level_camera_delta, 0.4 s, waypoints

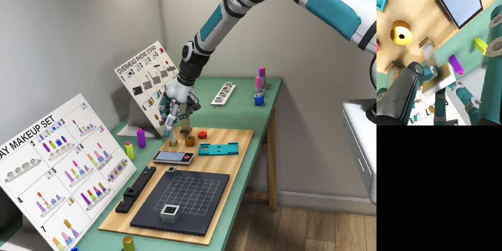R -116 557 1289, -43 89 14, -82 -45 36, 10, tips 0 -11 145, 103 -33 137, 7 12 145, -7 13 145, -100 -33 140. Base. Camera 670, -4 42 91, 100 10 0

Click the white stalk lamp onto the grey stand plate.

R500468500501500500520t500538462i489503506m483469471r517469472l498500499 B500500500
